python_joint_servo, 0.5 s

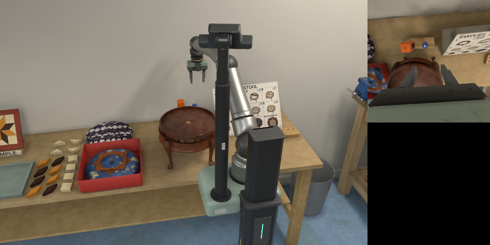R joints -4 43 11 54 -7 83 13, 681 99 368, 0 0 -100, -1 -100 0, 60. Torso joints 558. Base. Camera -1095 428 1224, 84 -11 -53, -16 -99 -5
arm.servo_j([-0.065, 0.757, 0.184, 0.947, -0.124, 1.449, 0.225])
arm.gripper.move(0.060)
torso.move(0.558)
base.move(0.000, 0.000, 0.000)

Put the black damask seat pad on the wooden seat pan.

arm.servo_j([-0.065, 0.754, 0.184, 0.951, -0.125, 1.447, 0.226])
base.move(0.004, 0.135, -0.001)
